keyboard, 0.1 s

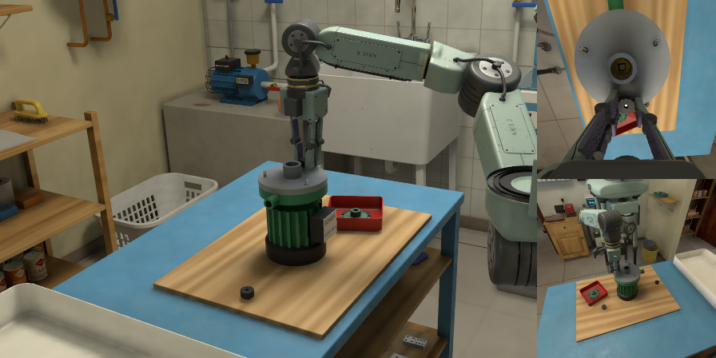R 50 470 1309, 0 100 0, -78 0 62, 24. Base. Camera 676, -2 37 93, 100 6 0

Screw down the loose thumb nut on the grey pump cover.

> e7 z11
